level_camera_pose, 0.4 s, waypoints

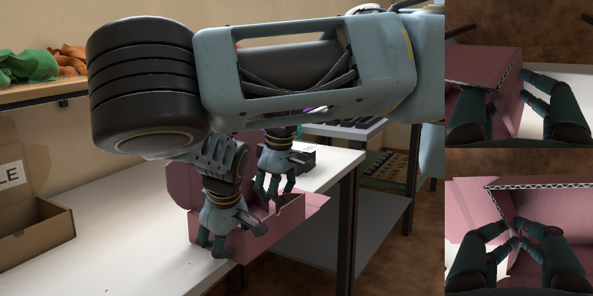R 96 384 821, -9 99 9, -67 1 -75, 0, tips 18 -13 129, 19 -1 127, -19 7 130, -19 -7 131. L -17 399 655, -4 93 37, -69 24 -68, 4, tips 18 7 127, 19 -13 127, -19 -12 128, -19 7 127. Base. Camera 428, -2 30 96, 100 5 0
R524596455491599509433501425000t500500500i500500500m500500500r500500500 L496600414496593537431524432004t500500500i500500500m500500500r500500500 B500500500

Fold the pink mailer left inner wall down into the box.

R526595457490599509434501425000t500499500i500501500m500501500r500499500 L495601414497593537431525432000t500484491i500525485m500529482r500469479
